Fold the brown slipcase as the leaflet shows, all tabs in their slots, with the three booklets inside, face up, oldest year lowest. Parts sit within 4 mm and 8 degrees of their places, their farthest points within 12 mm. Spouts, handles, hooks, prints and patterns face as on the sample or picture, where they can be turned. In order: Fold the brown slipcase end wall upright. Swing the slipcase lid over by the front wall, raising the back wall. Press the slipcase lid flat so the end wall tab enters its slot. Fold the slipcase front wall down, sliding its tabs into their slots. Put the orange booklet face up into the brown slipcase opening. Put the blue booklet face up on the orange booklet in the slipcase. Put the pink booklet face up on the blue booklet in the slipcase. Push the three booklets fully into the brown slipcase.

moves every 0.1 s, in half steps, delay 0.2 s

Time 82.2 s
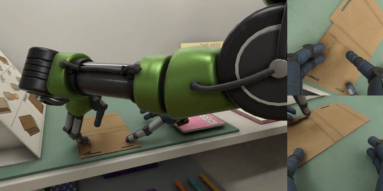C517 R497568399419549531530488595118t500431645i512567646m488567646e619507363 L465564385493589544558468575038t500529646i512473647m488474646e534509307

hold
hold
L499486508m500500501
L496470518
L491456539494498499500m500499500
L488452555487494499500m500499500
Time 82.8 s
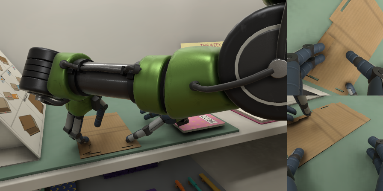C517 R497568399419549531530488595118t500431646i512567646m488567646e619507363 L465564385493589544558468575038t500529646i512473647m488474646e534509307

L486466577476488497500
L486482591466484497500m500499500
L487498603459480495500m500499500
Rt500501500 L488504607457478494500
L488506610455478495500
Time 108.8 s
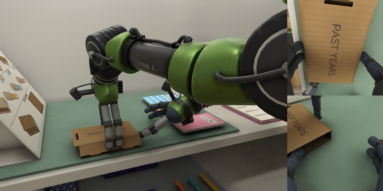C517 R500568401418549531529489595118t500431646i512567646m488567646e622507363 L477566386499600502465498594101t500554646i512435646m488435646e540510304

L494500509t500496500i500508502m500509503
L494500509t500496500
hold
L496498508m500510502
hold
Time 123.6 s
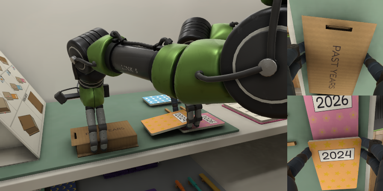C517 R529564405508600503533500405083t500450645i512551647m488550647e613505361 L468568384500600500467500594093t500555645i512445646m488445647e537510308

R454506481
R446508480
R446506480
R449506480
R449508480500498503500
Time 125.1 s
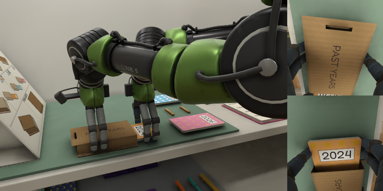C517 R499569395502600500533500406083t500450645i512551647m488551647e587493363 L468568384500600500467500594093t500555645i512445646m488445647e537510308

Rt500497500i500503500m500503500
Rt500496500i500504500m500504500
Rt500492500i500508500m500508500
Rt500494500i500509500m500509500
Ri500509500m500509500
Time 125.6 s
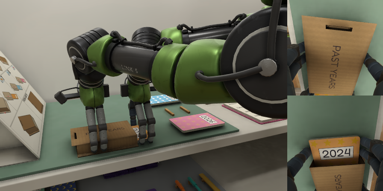C517 R497570394501600500533499406089t500446645i512553646m488553646e585491363 L468568384500600500467500594093t500555645i512445646m488445647e537510308

Rm500503500
Ri500506499m500498500
hold
Rm500497500
R504502499t500502500i500499500
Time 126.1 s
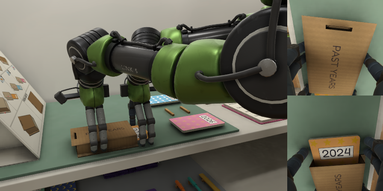C517 R496570394500600500533500406103t500441645i512561647m488560647e584491363 L468568384500600500467500594093t500555645i512445646m488445647e537510308

Rt500507501i500494501m500495501
Rt500511501i500490501m500492501
Rt500509501i500491501
R506500501t500503501i500495501m500495501
R511486502t500499500
R517470507t500497500i500499500m500499500
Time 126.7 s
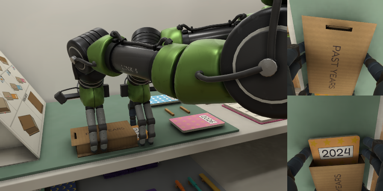C517 R496569394500600500533500406093t500447646i512557647m488557647e584491363 L468568384500600500467500594093t500555645i512445646m488445647e537510308

R526452523t500497500m500501500
R535446542t500494499i500503499m500504499
R544458572
R538474566
Rt500499500m500501500
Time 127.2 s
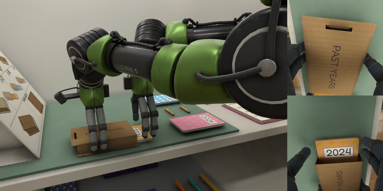C517 R499564396500600500533500406094t500444646i512556647m488556647e589494363 L468568384500600500467500594093t500555645i512445646m488445647e537510308

hold
hold
R503498500
L502498499500500500500
R506498508
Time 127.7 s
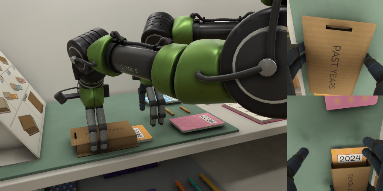C517 R504561405500600500533500406100t500441646i512558646m488558646e593496366 L468568384500600500467500594093t500555645i512445646m488445647e537510308

R512498523
R522498548
R534498574
R543498597
R550498614
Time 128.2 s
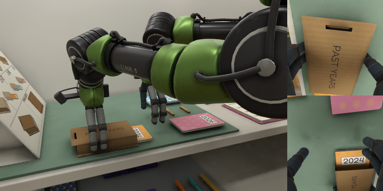C517 R505561409500600500533500406100t500441646i512558646m488558646e593496367 L468568384500600499467501594093t500555645i512445646m488445647e537510308

R553498622
R554498626500498500500
R555498628
R555498628
R555496628
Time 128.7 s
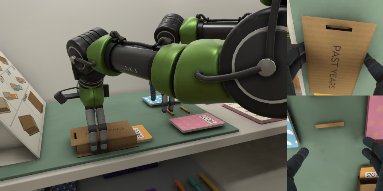C517 R514561431500600500533499406100t500441646i512558646m488558646e596496374 L468568384500600499467501594093t500555645i512445646m488445647e537510308

R555496628501500502500
R552496625
R551498619
R543496602
R536498578
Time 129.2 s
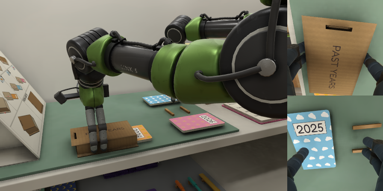C517 R524561455500600499534499406100t500441646i512558646m488558646e598493385 L468568384500600500467501594093t500555645i512445646m488445647e537510308

R524498551
hold
hold
hold
hold
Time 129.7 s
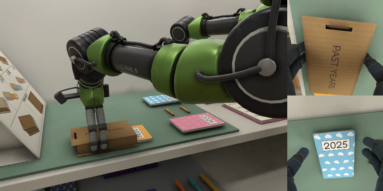C517 R529561468500600500534500406100t500441646i512558646m488558646e597490393 L468568384500600499467501594093t500555645i512445646m488445647e537510308

R503514498
R503530498
R503546498
R503548498
R503536498
hold
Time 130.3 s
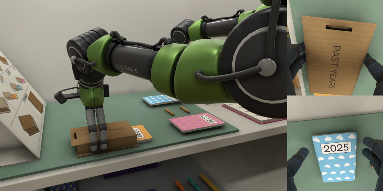C517 R529563468500600500534500406100t500441646i512558646m488558646e597489394 L468568384500600500467501594093t500555645i512445646m488445647e537510308

hold
Rt500504500i500495500m500495500
Rt500512500i500487500m500488500
Rm500488500
Rt500501500i500498500m500499500
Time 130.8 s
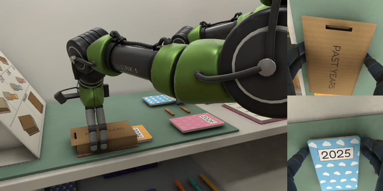C517 R530569468500600500534500406099t500441646i512557646m488558646e596488395 L468568384500600500467501594093t500555645i512445646m488445647e537510308

Rt500505500i500496500m500497500
Rt500513500i500491500m500491500
Rt500520499i500485500m500485500
hold
Rt500520499i500482500m500483500
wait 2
R502484499
R504472495
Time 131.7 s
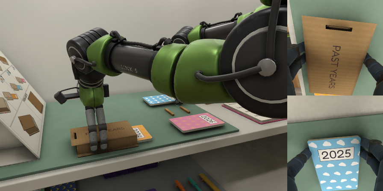C517 R530569468500600500534500406083t500449645i512550646m488550646e596488395 L468568384500600500467501594093t500555645i512445646m488445647e537510308

R506466474
R510468446502500499500
R514476413500500497500
R519486388
R520492370502502496500
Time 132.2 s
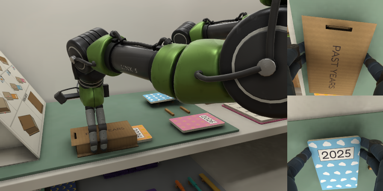C517 R530565464500600500534500406083t500449645i512550646m488550647e598491391 L468568384500600499467501594093t500555645i512445646m488445647e537510308

R523496363502502496500
R523496360501502494500
R523496360 Lt500487501m500510500
R522496362499502496500
R520498363501502494500
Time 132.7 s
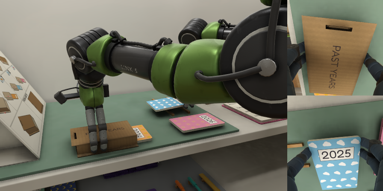C517 R534563440503600502533501406083t500449645i512550646m488550647e609502375 L468568384500600500467501594093t500555645i512445646m488445647e537510308

R515500369
R510502380
R503502402500500497500
R501502426
R502502454
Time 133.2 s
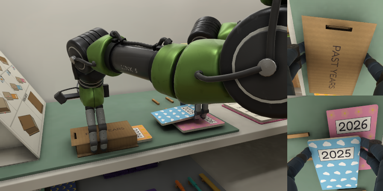C517 R536563415506600503532501405083t500449645i512550646m488550647e618507363 L468568384500600500467500594093t500555645i512445646m488445646e537510308

R503500476
hold
hold
hold
hold
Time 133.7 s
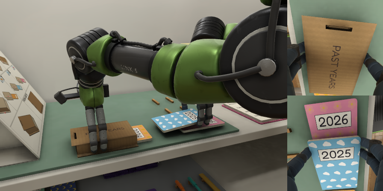C517 R536564407507600503532500405083t500449645i512550646m488550647e620507360 L468568384500600500467500594093t500555645i512445646m488445646e537510308

R485500493
R469502488499500498500
R453502482
R445502478500500497500
R445502478
R446502480
